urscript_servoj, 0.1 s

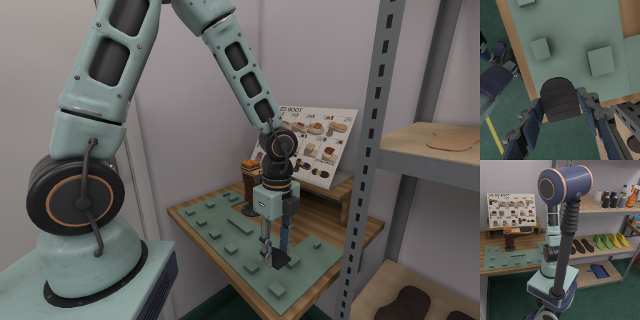R joints 43 23 -19 132 16 27 -120, 206 -307 895, 0 -1 -100, 70 -71 1, 51. Torso joints 375. Base. Camera -234 -275 1284, 94 11 -32, 10 -99 -4
servoj([0.7456, 0.3951, -0.3371, 2.3017, 0.2818, 0.4704, -2.0882])
rq_move(161)
set_torso([0.375])
set_base([0.000, 0.000, 0.0000])

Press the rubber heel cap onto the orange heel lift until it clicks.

servoj([0.6018, 0.3232, -0.3826, 2.2363, 0.2047, 0.6072, -1.9132])
rq_move(174)
